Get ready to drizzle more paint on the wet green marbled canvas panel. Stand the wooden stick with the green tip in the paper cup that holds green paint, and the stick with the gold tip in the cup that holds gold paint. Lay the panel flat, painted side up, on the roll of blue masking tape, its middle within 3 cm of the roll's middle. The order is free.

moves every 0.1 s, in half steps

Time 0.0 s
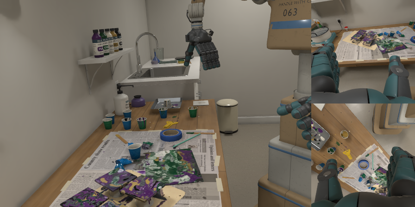C516 R551553608500600499558499419156t500404681i543593684m514593684r486593684l457593684e581448676 L584567418410542511516509598156t500597680i543407683m514407683r486407683l457407683e711544459

R506494504 L502496500
R500498506500508502500t500506500i500494500m500494500r500494500l500494500
R492504504498520504500t500511500i500489500m500489500r500489500l500489500
R486512503496536504500t500511500i500489500m500489500r500489500l500489500 L504498500
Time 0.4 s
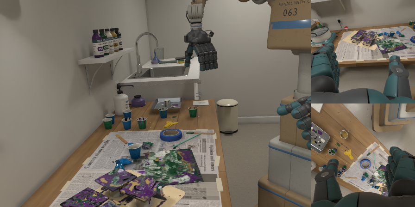C516 R549554608498600498549499413148t500411682i543585684m514585684r486585684l457585684e582456679 L584567418410542511516509598156t500597680i543407683m514407683r486407683l457407683e711544459

R480516503494550506500t500510499i500489500m500489500r500489500l500489500
R478520503492558508500t500509499i500489500m500489500r500489500l500489500
R478522501492560508500t500509499i500489499m500489499r500489499l500489499
R480524499492558506500t500510499i500490499m500490499r500490499l500490499
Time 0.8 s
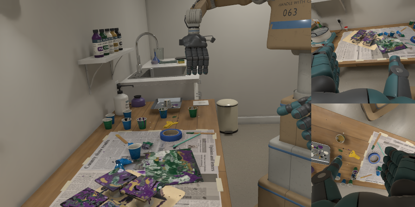C516 R543560607492600494507495400123t500422681i543571684m514571684r486571684l457571684e585470682 L584567418410542511516509598156t500597680i543407683m514407683r486407683l457407683e711544459

R480524497492558504500t500510500i500489500m500489500r500489500l500489500
R482526499492558504500t500511500i500488500m500488500r500488500l500488500
R484526497492558504500t500511500i500488500m500488500r500488500l500488500
R486528497490560502500t500511500i500488500m500488500r500488500l500488500
